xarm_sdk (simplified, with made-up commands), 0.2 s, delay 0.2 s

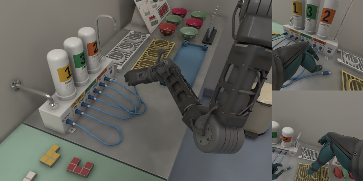R 461 -33 406, 8 5 -100, 96 -26 7, 96, tips 15 -12 123, 21 106 124, 4 106 125, -13 107 122. L 457 86 77, 45 -55 -70, -77 -63 0, 11, tips 15 -28 125, 15 -65 126, 7 -44 75, -10 -41 66. Base. Camera 94 859 737, 31 -69 -65, -91 -41 0
right.set_servo_cartesian([461.1, -32.6, 406.1, 176.1, -3.9, 74.9])
right.set_gripper_position(850)
right.move_thumb(14.9, -12.0, 123.1)
right.move_index(21.1, 105.6, 124.2)
right.move_middle(3.9, 106.3, 125.3)
right.move_ring(-12.6, 106.7, 121.6)
left.set_servo_cartesian([457.2, 86.3, 77.4, -179.8, -45.5, -50.8])
left.set_gripper_position(97)
left.move_thumb(15.2, -28.5, 124.5)
left.move_index(15.1, -65.2, 125.7)
left.move_middle(6.5, -43.5, 74.6)
left.move_ring(-10.0, -40.5, 65.6)
base.move(0.0, 0.0, 0.0)

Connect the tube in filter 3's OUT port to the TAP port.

right.set_servo_cartesian([461.1, -32.7, 406.2, 176.2, -3.9, 74.9])
left.set_servo_cartesian([451.6, 78.1, 73.3, -179.7, -45.4, -54.1])
left.set_gripper_position(90)
left.move_thumb(15.4, -29.0, 124.4)
left.move_index(14.5, -64.8, 125.6)
left.move_middle(6.5, -43.6, 74.8)
left.move_ring(-10.1, -40.9, 65.2)
